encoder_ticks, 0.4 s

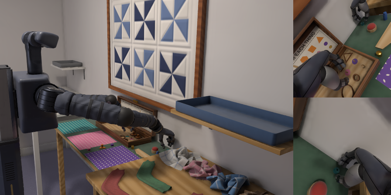R joints 75 32 -97 66 -136 39 -121, 727 -209 43, 14 0 -99, 99 2 14, 27, tips 15 26 125, 23 68 125, 6 68 125, -10 40 66, -21 39 60. L joints 59 28 -68 91 41 -65 36, 605 57 83, 0 0 -100, -91 41 0, 28, tips 15 -25 124, 24 -69 125, 6 -69 125, -10 -41 64, -22 -39 58. Torso joints 631. Base. Camera -215 -1473 705, 52 82 -23, 85 -53 1
2896,2411,943,2800,497,2489,677,27,15,26,125,23,68,125,6,68,125,-10,40,66,-21,39,60,2715,2363,1272,3087,2518,1308,2459,28,15,-25,124,24,-69,125,6,-69,125,-10,-41,64,-22,-39,58,631,0,0,2048

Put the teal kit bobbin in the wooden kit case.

2896,2411,943,2801,497,2490,677,27,15,26,125,23,68,125,6,68,125,-10,40,66,-21,39,60,2688,2432,1262,3217,2584,1332,2361,29,15,-25,124,24,-69,126,7,-68,125,-10,-40,65,-21,-39,59,631,0,0,2048
